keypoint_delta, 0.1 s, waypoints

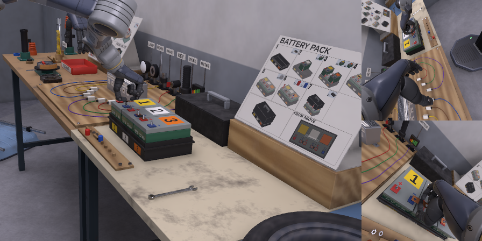R -148 412 1356, 0 100 0, 85 0 52, 5, tips 18 32 107, 18 59 109, 7 45 63, -10 41 57, -22 41 51. L -394 283 1647, -19 97 18, -69 -26 67, 85, tips 15 3 124, 21 -97 125, 4 -97 125, -12 -98 122, -27 -94 107. Base. Camera 534, 2 32 95, 100 -6 0

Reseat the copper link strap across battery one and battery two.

R494488470505500503496500497t500507496i501492496m500500500r499501499l500500500 L500499500497500503504502497t500500499i500499500m500500500r500500500l499497499 B499501500
